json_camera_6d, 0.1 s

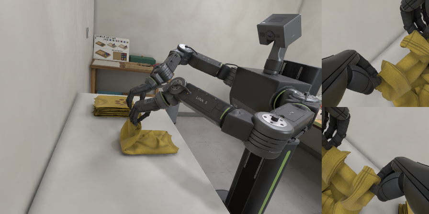R -116 4 837, -29 94 18, -86 -17 -49, 0, tips 13 40 101, 14 51 105, 3 48 105, -10 44 102, -24 45 92. L -88 53 729, -36 83 43, 93 30 19, 0, tips 14 -40 101, 13 -51 106, 4 -48 105, -11 -43 102, -24 -44 92. Base. Camera 472, 15 -92 -37
{"right": {"position": [-0.116, 0.004, 0.837], "rotation": [0.430, 0.298, -0.852, -0.856, -0.167, -0.490], "gripper": 0.000, "thumb": [0.013, 0.040, 0.101], "index": [0.014, 0.051, 0.105], "middle": [0.003, 0.048, 0.105], "ring": [-0.010, 0.044, 0.102], "little": [-0.024, 0.045, 0.092]}, "left": {"position": [-0.088, 0.053, 0.729], "rotation": [-0.032, -0.471, 0.881, 0.934, 0.299, 0.194], "gripper": 0.000, "thumb": [0.014, -0.040, 0.101], "index": [0.013, -0.051, 0.106], "middle": [0.004, -0.048, 0.105], "ring": [-0.011, -0.043, 0.102], "little": [-0.024, -0.044, 0.092]}, "base": [0.000, 0.000, 0.000]}

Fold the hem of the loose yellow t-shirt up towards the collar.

{"right": {"position": [-0.120, 0.006, 0.837], "rotation": [0.430, 0.298, -0.852, -0.856, -0.165, -0.490], "gripper": 0.000, "thumb": [0.017, 0.060, 0.089], "index": [0.016, 0.033, 0.098], "middle": [0.004, 0.040, 0.101], "ring": [-0.010, 0.044, 0.102], "little": [-0.023, 0.046, 0.092]}, "left": {"position": [-0.092, 0.055, 0.728], "rotation": [-0.032, -0.472, 0.881, 0.935, 0.298, 0.194], "gripper": 0.000, "thumb": [0.016, -0.060, 0.089], "index": [0.017, -0.031, 0.097], "middle": [0.004, -0.039, 0.101], "ring": [-0.011, -0.044, 0.102], "little": [-0.024, -0.044, 0.092]}, "base": [0.002, 0.000, 0.000]}
